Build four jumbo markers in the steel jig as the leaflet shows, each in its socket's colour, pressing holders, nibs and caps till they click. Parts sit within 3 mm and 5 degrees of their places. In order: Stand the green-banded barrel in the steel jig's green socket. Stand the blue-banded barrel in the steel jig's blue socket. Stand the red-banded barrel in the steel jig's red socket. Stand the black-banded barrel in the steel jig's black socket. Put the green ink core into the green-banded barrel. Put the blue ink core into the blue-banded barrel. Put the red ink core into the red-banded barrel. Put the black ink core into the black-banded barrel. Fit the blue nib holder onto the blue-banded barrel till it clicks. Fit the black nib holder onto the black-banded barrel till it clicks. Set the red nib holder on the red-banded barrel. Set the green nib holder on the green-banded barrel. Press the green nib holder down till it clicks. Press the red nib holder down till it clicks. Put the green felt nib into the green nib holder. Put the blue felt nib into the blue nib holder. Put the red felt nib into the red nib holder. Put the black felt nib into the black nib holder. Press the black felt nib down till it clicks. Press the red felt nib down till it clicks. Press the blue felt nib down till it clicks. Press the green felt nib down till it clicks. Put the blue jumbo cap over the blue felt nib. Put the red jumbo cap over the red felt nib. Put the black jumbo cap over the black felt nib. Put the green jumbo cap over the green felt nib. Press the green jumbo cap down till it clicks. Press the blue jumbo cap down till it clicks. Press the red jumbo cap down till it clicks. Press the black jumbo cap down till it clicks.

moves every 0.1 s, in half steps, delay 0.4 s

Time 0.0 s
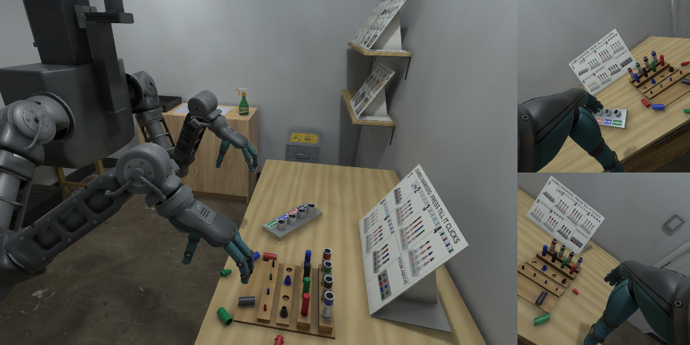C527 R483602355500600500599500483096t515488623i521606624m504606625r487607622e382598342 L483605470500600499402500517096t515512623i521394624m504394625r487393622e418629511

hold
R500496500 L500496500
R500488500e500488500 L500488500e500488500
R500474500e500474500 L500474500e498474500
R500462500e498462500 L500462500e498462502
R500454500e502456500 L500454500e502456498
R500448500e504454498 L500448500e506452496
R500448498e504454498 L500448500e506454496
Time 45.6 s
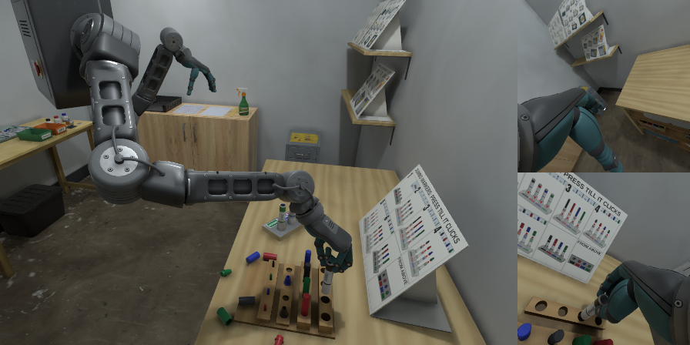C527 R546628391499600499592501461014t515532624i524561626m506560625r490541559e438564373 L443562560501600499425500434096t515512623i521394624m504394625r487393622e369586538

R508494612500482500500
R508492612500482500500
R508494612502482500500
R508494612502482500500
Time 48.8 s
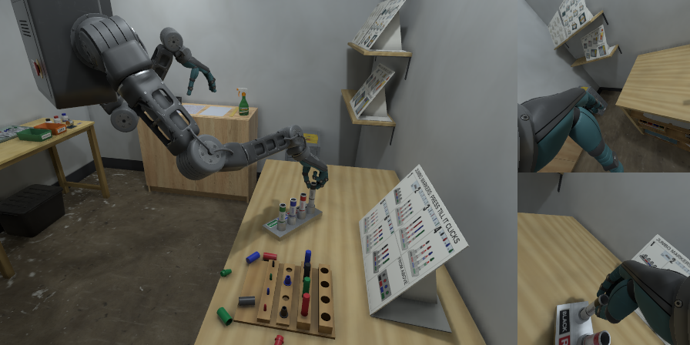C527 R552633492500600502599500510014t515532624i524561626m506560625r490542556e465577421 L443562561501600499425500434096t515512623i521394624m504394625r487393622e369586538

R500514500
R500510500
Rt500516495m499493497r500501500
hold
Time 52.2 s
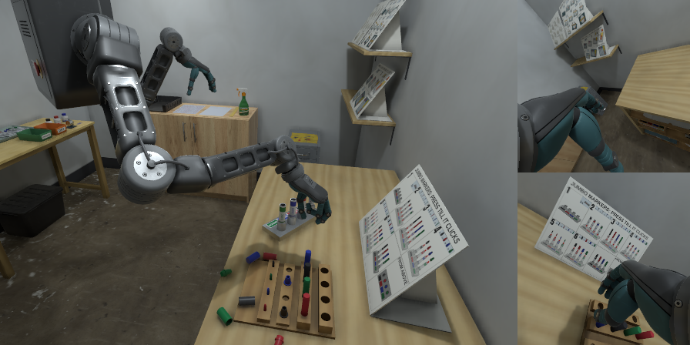C527 R540627427499600500592501461028t515525624i524568626m506569625r490540566e445570382 L443562561501600499425500434096t515512623i521394624m504394625r487393622e369586538

R480520400498520502500
R483532418498516500500
R489544442500512500500e484502500
R493546468500508500500e496504504
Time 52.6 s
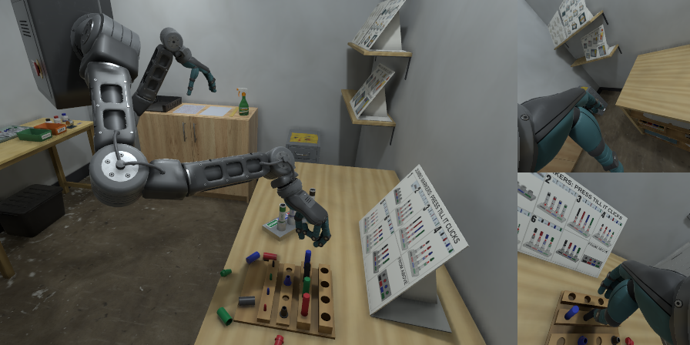C527 R535628404499600501584501445028t515525624i524568626m506569625r490540566e435567375 L443562561501600499425500434096t515512623i521394624m504394625r487393622e369586538

R498538488
R500524500
R500510502
R500502500
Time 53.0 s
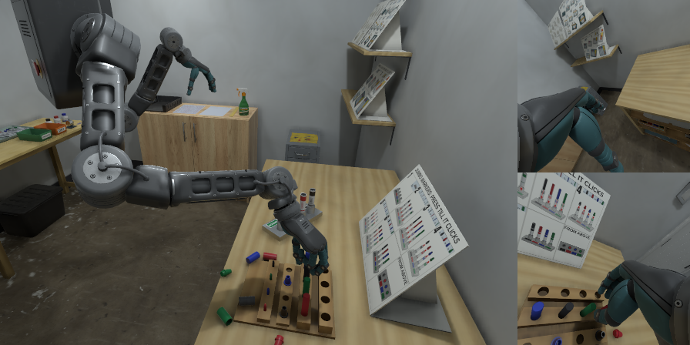C527 R532635388498600500577502436028t515525624i524568626m506569625r490540566e429567373 L443562561501600499425500434096t515512623i521394624m504394625r487393622e369586538

hold
hold
hold
R502508502
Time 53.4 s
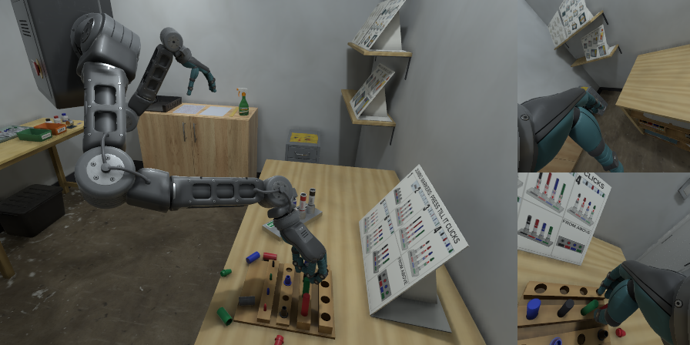C527 R532639388499600500577501436028t515525624i524568626m506569625r490540566e429568374 L443562561501600499425500434096t515512623i521394624m504394625r487393622e369586538

R506516504
R506522504
R504522504
R500520500
R500514502
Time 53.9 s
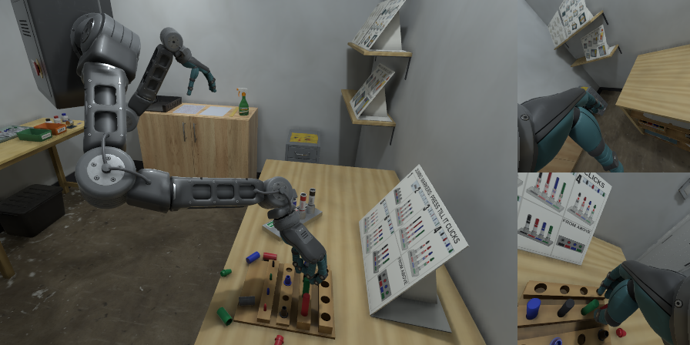C527 R532641388499600500577501436028t515525624i524568626m506569625r490540566e429568375 L443562561501600499425500434096t515512623i521394624m504394625r487393622e369586538

hold
hold
hold
Rt500505500i500494500m500496500
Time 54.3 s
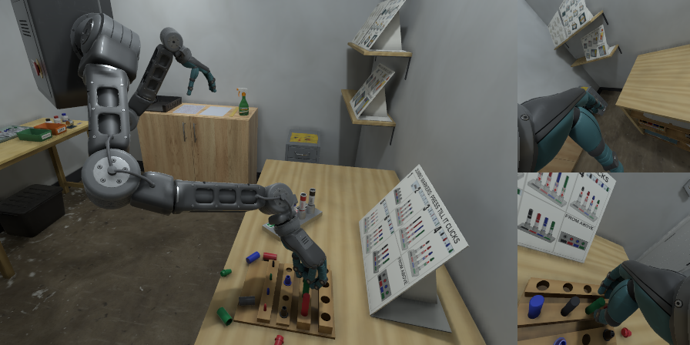C527 R533645388499600500577501436028t515525624i524568626m506569625r490540566e431570377 L443562561501600500425500434096t515512623i521394624m504394625r487393622e369586538

hold
Ri500494500m500496500
Rt500504500i500494499m500496500
Ri500494499m500496500
Rt500503500i500495500m500496500
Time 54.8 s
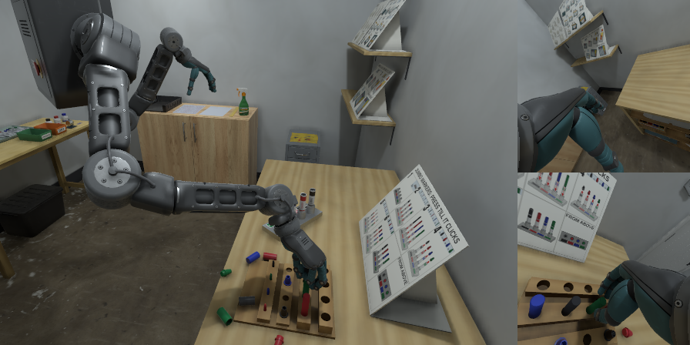C527 R533645389499600500577501436021t515529624i524564626m506566625r490540566e431570377 L443562561501600499425500434096t515512623i521394624m504394625r487393622e369586538

Rt500504500i500496500m500496500
Rt500499500i499501500m500496500
Rt500501500i499499500m499500500
R500502500t501506498i499497499m500499499r500500499
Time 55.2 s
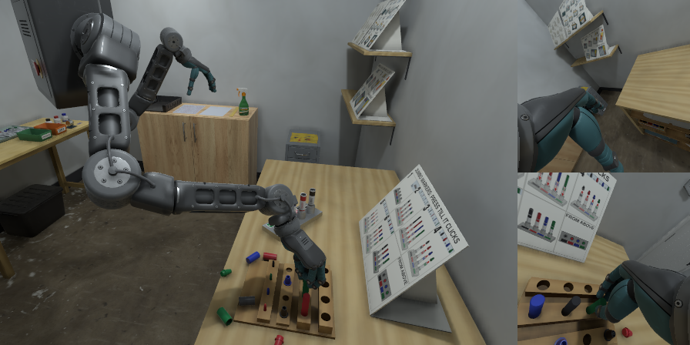C527 R533645389499600500577501436012t515532624i524558625m506561625r490540566e431570377 L443562561501600499425500434096t515512623i521394624m504394625r487393622e369586538

Rt501510497i499495498m500498498r500500497
Ri499496499
R500490500i499496499m500497499r500500497
R500470500i499495499r500500497
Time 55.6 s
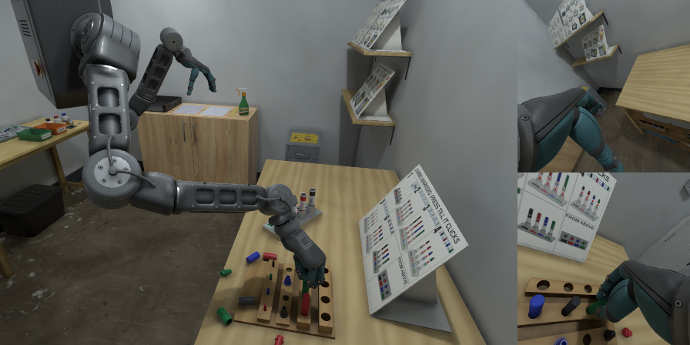C527 R533645389499600500577501436011t515532625i524557626m506559625r490540566e431570377 L443562561501600499425500434096t515512623i521394624m504394625r487393622e369586538

R500448500m500496499
R500434500r500501497e498478478
R500420504i499495498e498474474
R500404512500496500500t501508498r500501497e498472474
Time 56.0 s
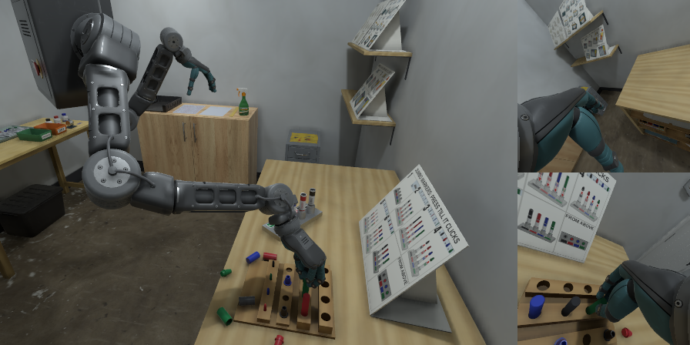C527 R533644389499600500577501436009t515534624i523557626m506560625r490540562e431570377 L443562561501600499425500434096t515512623i521394624m504394625r487393622e369586538

R497404538500488500500t501509498i499495498
R491424570500480502500t501510497i499494498m499496498r500501498
R488446596500474502500t501511497m499495498r500501498
R486462608500468500500e520490496
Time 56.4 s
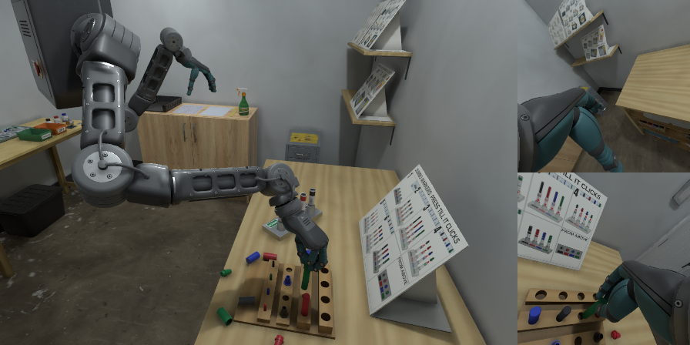C527 R533629389499600500577501436009t515534624i523556626m507559625r490541559e430566373 L443562561501600499425500434096t515512623i521394624m504394625r487393622e369586538

R486470610500466500500t501510497r500501499e526488498
R486478612500466500500e532492503
R486478614500464500500e536494507
R486478614502464500500e542494509
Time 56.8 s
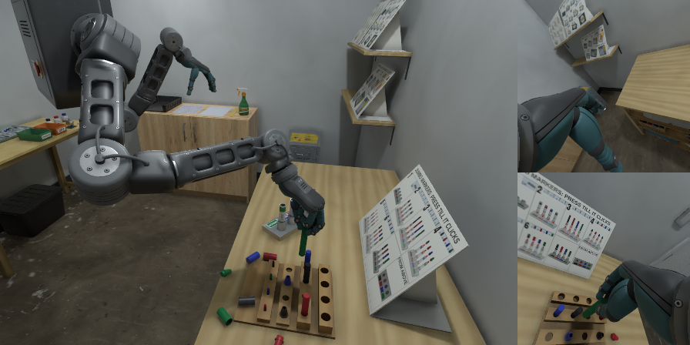C527 R531614404499600500586501449008t515534624i524556625m506559625r490543556e431563370 L443562561501600499425500434096t515512623i521394624m504394625r487393622e369586538

R486478612502464500500
R486482612502466500500
R486488612500468500500
R486494610500470500500
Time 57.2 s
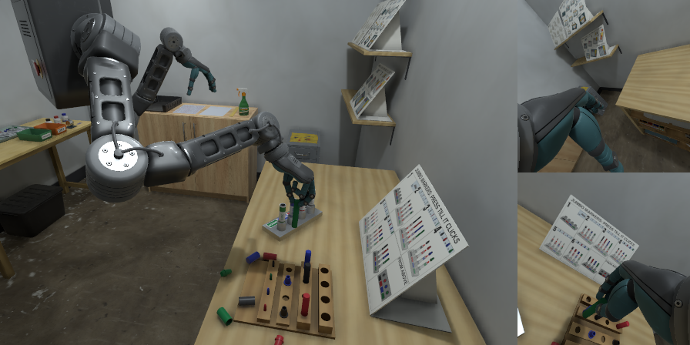C527 R528609428500600499596500472008t515535624i524556625m506559625r490543555e437561370 L443562561501600500425500434096t515512623i521394624m504394625r487393622e369586538

R488510594502476500500
R491530568502482500500
R493542540502488500500
R498538516
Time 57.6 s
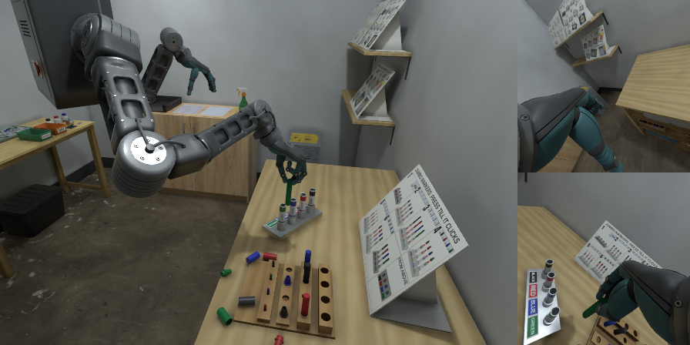C527 R524606451500600499600500496008t515535624i524556625m506559625r490543555e448560375 L443562561501600500425500434096t515512623i521394624m504394625r487393622e369586538

R500524502500498500500
R500510500
R500502500
hold
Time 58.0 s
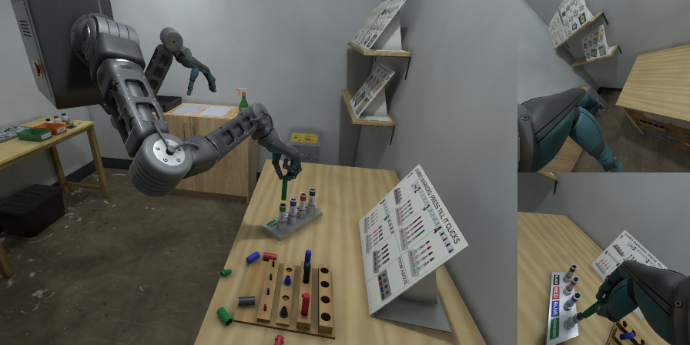C527 R523611464500600499600500508008t515535624i524556625m506559625r490543555e453564381 L443562561501600500425500434096t515512623i521394624m504394625r487393622e369586538

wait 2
R498504500504500500500
R498506502506500500500e494496494
R498508502e498496494
R500508500t500509497i499494498e498500498
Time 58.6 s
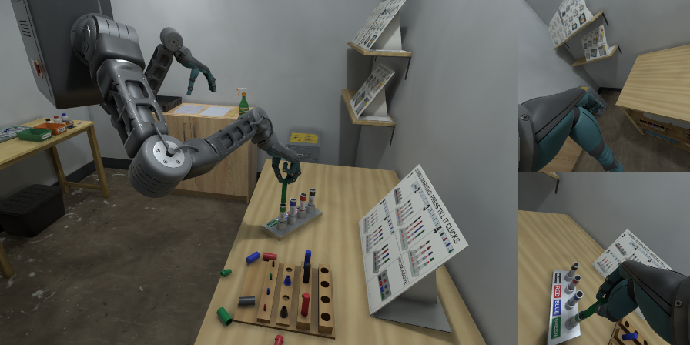C527 R523613464500600499600500508008t515535624i524556625m506559625r490543555e453565382 L443562561501600499425500434096t515512623i521394624m504394625r487393622e369586538

R500510500
R500512500
R500514500
R500518500
